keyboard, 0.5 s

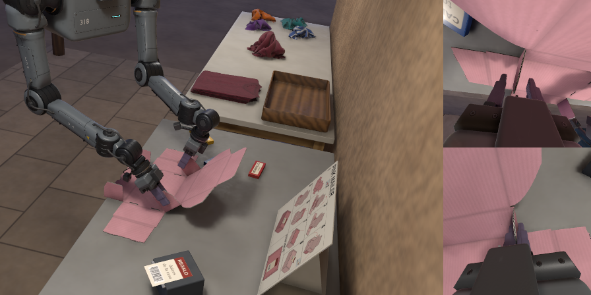R -74 957 1215, 64 75 -18, -26 0 -96, 6. L -28 941 1446, -33 94 9, -26 0 -97, 44. Base. Camera 1013, 6 51 86, 99 -12 0

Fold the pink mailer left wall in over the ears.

R> a7 w1 k2 l6 x6 L> a6 f18 w2 x44
